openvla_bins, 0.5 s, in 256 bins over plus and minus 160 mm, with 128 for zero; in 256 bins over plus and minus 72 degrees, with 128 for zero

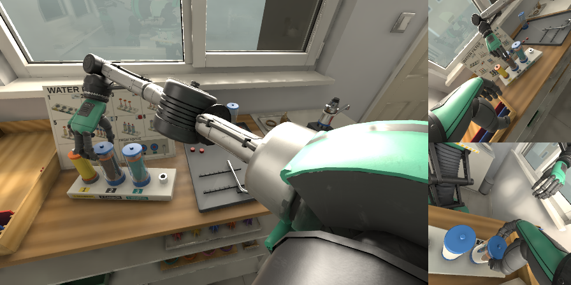R -328 16 528, -5 76 64, -29 60 -74, 49, tips 16 14 125, 24 78 125, 6 78 125, -10 40 62, -21 40 56. L -453 115 264, -4 77 64, -16 62 -77, 50, tips 15 -14 124, 21 -79 125, 4 -79 125, -12 -80 122, -27 -82 109. Base. Head -45 37. Camera 542, 5 -77 -64

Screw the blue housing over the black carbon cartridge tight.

128 128 128 126 143 141 91 128 129 128 128 127 128 128 127 128 128 128 126 127 128 126 128 128 128 128 128 128 133 128 128 128 128 128 128 128 128 128 128 128 128 128 128 128 128 128 128 128 128
